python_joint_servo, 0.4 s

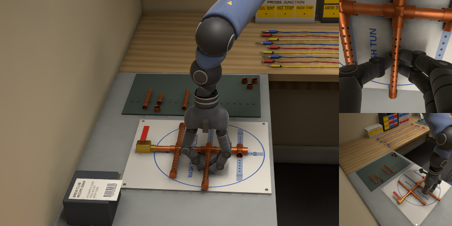R joints 111 10 -112 111 -63 14 -18, 626 119 29, -2 4 -100, -88 -48 0, 9, tips 0 -16 176, 15 15 177, -15 15 177. Torso joints 551. Base. Camera -17 1129 913, 51 -68 -52, -82 -58 -5
arm.servo_j([1.944, 0.168, -1.954, 1.931, -1.101, 0.246, -0.322])
arm.gripper.move(0.009)
arm.move_thumb(0.000, -0.016, 0.176)
arm.move_index(0.015, 0.015, 0.177)
arm.move_middle(-0.015, 0.015, 0.177)
torso.move(0.551)
base.move(0.000, 0.000, 0.000)

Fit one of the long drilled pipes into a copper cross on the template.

arm.servo_j([1.948, 0.170, -1.952, 1.932, -1.104, 0.250, -0.320])
arm.gripper.move(0.016)
arm.move_thumb(0.000, -0.021, 0.176)
arm.move_index(0.015, 0.019, 0.178)
arm.move_middle(-0.015, 0.019, 0.177)
